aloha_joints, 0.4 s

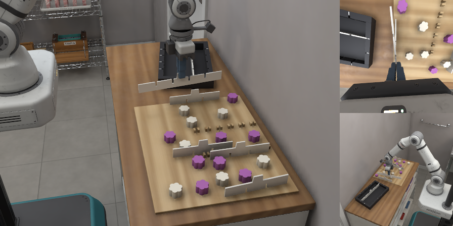R joints 4 32 110 0 38 -10, 561 -36 123, 0 0 -100, 10 -99 0, 3. Torso joints 544. Base. Camera 325 -1080 723, 15 80 -57, 98 -19 -1
[0.073, 0.558, 1.915, 0.000, 0.668, -0.176, 0.03, 0.544, 0.000, 0.000, 0.000]

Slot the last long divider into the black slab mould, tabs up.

[-0.040, 0.553, 1.877, 0.004, 0.714, -0.373, 0.00, 0.544, 0.000, 0.000, 0.000]
